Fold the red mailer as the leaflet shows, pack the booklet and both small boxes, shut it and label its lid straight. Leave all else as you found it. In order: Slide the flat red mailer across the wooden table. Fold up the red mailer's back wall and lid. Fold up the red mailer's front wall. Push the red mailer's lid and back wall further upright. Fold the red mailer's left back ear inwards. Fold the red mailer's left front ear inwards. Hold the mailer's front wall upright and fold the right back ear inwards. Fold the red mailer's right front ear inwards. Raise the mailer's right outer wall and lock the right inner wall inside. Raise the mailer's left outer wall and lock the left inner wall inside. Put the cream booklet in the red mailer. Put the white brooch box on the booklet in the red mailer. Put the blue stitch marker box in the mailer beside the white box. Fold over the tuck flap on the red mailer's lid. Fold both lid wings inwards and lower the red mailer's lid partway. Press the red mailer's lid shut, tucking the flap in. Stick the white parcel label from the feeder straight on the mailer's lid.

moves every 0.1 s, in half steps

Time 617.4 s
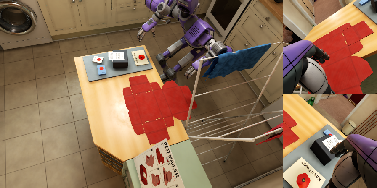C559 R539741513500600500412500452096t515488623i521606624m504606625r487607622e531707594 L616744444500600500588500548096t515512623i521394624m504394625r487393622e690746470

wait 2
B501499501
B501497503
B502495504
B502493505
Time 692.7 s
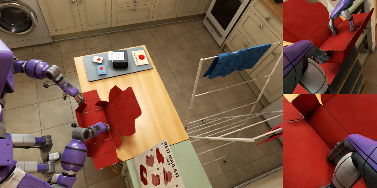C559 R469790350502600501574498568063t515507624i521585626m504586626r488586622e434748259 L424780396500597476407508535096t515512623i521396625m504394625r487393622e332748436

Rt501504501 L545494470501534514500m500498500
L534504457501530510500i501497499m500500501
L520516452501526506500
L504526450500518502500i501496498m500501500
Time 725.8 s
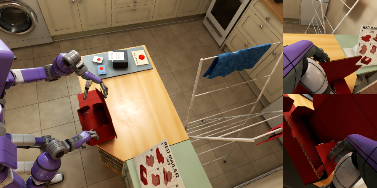C559 R458772329532595500562479575065t515507624i521589625m504586625r488587622e390775265 L466723375506568427404483476092t515507625i521400625m504400625r487399622e393743423

R489498515486542503500i499498500
R495500508492516501500i499497501
Ri500497501
hold
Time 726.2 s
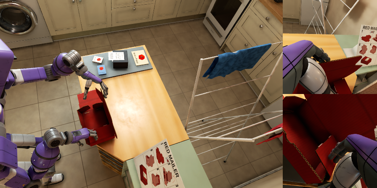C559 R456772331530594486579484560065t515507624i520588626m504586625r488587622e390777276 L466722375506568427404483476092t515507625i521400625m504400625r487399622e393743423

Ri501497500
Rt500502500i501500500m500499500r500499500
R502506502500500496500t500507500i501495500m500493500r500494500
R505508507505500488500t500513500i500490500m500488500r500489500
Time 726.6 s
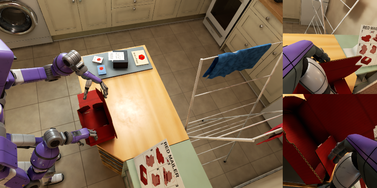C559 R456772331533594487578481559058t515511624i521586626m504583625r488584622e389777275 L466722375506568427404483476092t515507625i521400625m504400625r487399622e393743423

R510512505514494481500t500512500i500489500m500488500r500488500
R510514503522486476500t500504500i500489500m500495500r500495500
R506514501520488482500t500502500i501495500m500497500r500496500
R506510501511494489500t501498500i500495499
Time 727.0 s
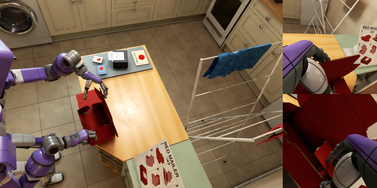C559 R459773332546589501570462560042t514518624i521576626m504574625r488575622e381775265 L466722375506568427404483476092t515507625i521400625m504400625r487399622e393743423

R504506502505498494500t501507499i500496499m500498499r500495500
R502504502t501508499i500496499m500498499
Rt501510499i500495500m500497500r500496500
Rt501509499i500494499m500497500r500497500
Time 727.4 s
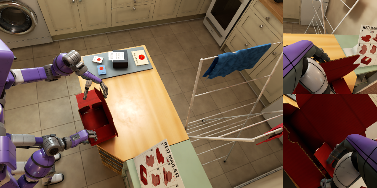C559 R459774333548588503570461560033t515524624i521573625m504571625r488570622e379775263 L466722375506568427404483476092t515507625i521400625m504400625r487399622e393743423

R500502502496500502500m500497500r500497500
R500504502492498503500t501507499i500494499m500496500r500496500
R502504502488498505500t500505499
R502506502483498509500t500501500i500497500r500497500
